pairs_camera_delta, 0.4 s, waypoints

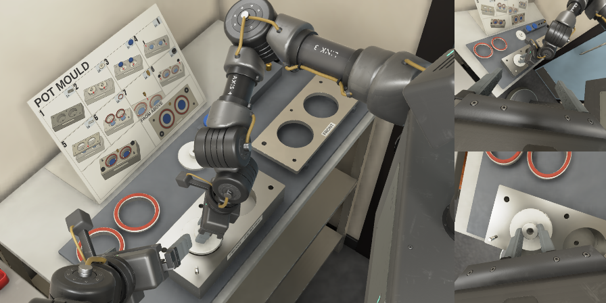R -52 167 1261, -33 57 75, 10 -77 63, 30. L -117 144 873, 24 -14 96, 94 -21 -26, 110. Base. Camera 2001, -1 -63 -78

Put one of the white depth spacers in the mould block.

R: position x=+0 y=+5 z=+8 rotation rx=+0.0 ry=+0.0 rz=+0.1 grip=-30 | L: position x=+0 y=+0 z=+0 | base forward=+0 left=+0 turn_left=+0.0
